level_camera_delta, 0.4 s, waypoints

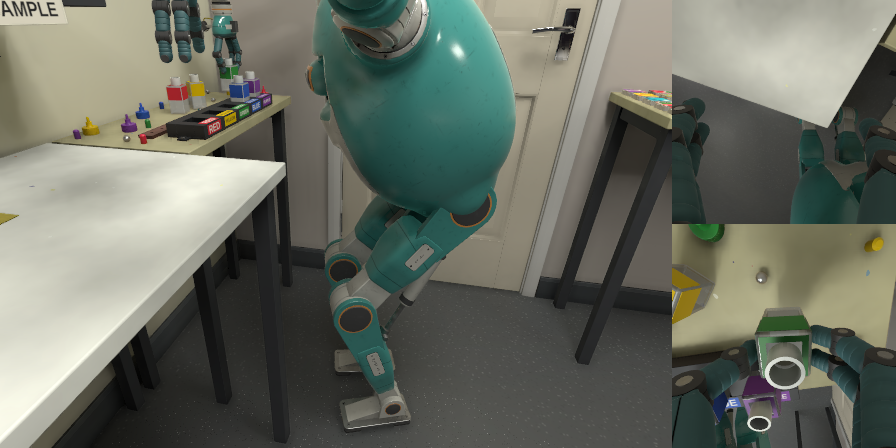R -338 151 1350, 0 100 1, 32 -1 95, 38, tips 0 -27 145, 12 27 146, -12 27 147. L -210 41 622, 0 100 0, -10 0 100, 126, tips 0 75 145, 12 -74 147, -12 -74 147. Base. Camera 1056, 0 46 89, 100 -1 0

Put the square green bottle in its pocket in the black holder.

R515440423500434499485t500511498i500492498m500492498 L500500500 B500500500
